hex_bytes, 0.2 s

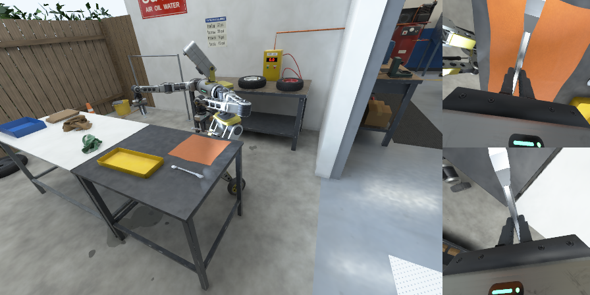R -737 578 1545, 0 100 0, -88 0 -47, 12. L -163 582 1149, 0 100 0, -50 0 -87, 12. Base. Camera 701, -4 54 84, 100 7 0

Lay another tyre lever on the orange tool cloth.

800800800800800800FFF79A9148DC7FC7FC7A9FFF800800800
